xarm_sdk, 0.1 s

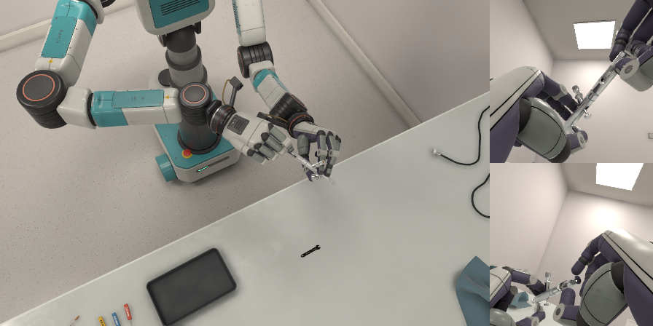R 664 4 1132, 63 55 -55, 62 6 78, 7, tips 17 29 104, 18 66 105, 7 36 87, -9 31 78, -19 32 70. L 710 50 1081, 89 -45 -12, -34 -46 -82, 21, tips 15 -29 122, 24 -65 122, 6 -66 123, -8 -29 64, -17 -31 56. Camera 1019 -266 1928, -42 20 -89, 45 89 -1
right.set_servo_cartesian([664.4, 4.3, 1131.9, 125.0, -17.5, 118.8])
right.set_gripper_position(60)
right.move_thumb(17.3, 29.4, 104.2)
right.move_index(18.1, 65.8, 105.1)
right.move_middle(6.6, 36.1, 87.1)
right.move_ring(-9.0, 31.2, 78.3)
right.move_little(-18.6, 32.3, 70.1)
left.set_servo_cartesian([710.4, 50.5, 1080.9, -98.3, -34.3, -112.0])
left.set_gripper_position(194)
left.move_thumb(14.6, -29.2, 121.9)
left.move_index(24.0, -65.1, 122.4)
left.move_middle(6.0, -65.7, 122.8)
left.move_ring(-7.6, -28.7, 63.9)
left.move_little(-16.9, -30.8, 56.4)

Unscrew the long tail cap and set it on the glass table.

right.set_servo_cartesian([665.1, 4.1, 1131.2, 132.5, -35.3, 101.8])
right.set_gripper_position(58)
right.move_thumb(17.2, 29.3, 104.2)
right.move_index(18.7, 65.8, 105.6)
right.move_middle(6.6, 36.1, 87.2)
right.move_ring(-9.1, 31.2, 78.1)
right.move_little(-18.0, 32.5, 70.3)
left.set_servo_cartesian([710.4, 50.8, 1081.0, -98.5, -34.3, -111.9])
left.set_gripper_position(60)
left.move_thumb(18.0, -52.2, 112.8)
left.move_index(22.4, -55.8, 119.9)
left.move_middle(5.5, -52.9, 117.9)
left.move_ring(-7.7, -28.6, 62.9)
left.move_little(-16.1, -30.8, 57.0)
